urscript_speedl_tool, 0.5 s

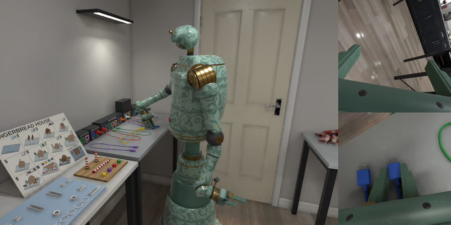R -130 561 1629, 52 76 -39, -60 0 -80, 20. L 372 746 945, 94 32 -14, 15 -72 -68, 110. Base. Camera 1437, 0 26 97, 100 -1 0

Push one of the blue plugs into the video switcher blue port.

speedl(in_tool([0.068, -0.007, -0.120, 0.45, -0.10, -0.39]), a=5) # right
rq_move(255) # right
speedl(in_tool([0.000, 0.000, 0.000, 0.00, 0.00, 0.00]), a=5) # left
rq_move(0) # left
set_base([0.000, 0.000, 0.000])
